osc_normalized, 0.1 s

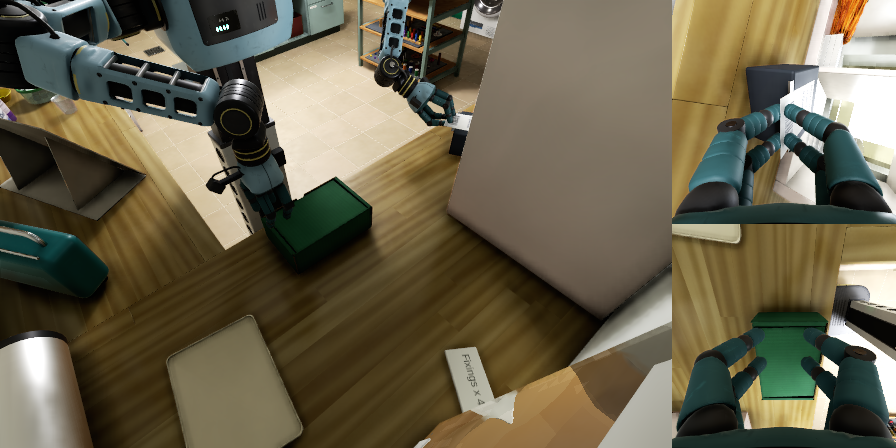R 478 -185 167, 0 0 -100, -100 1 0, 40, tips 19 -28 131, 19 28 131, -19 28 131, -19 -28 131. L 427 430 79, 77 41 -50, 44 23 87, 0, tips 19 7 130, 19 -6 130, -19 -6 131, -19 7 130. Base. Camera 942 -342 656, -54 36 -76, 61 79 -6

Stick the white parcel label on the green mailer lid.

[0.000, 0.000, 0.000, 0.000, 0.000, 0.000, 0.30, 0.000, 0.000, 0.000, 0.000, 0.000, 0.000, 0.000, 0.000, 0.000, 0.000, 0.000, 0.000, -0.009, 0.000, 0.035, 0.000, 0.000, 0.000, 1.00, 0.000, 0.000, 0.000, 0.000, 0.000, 0.000, 0.000, 0.000, 0.000, 0.000, 0.000, 0.000, 0.000, 0.000, 0.000]
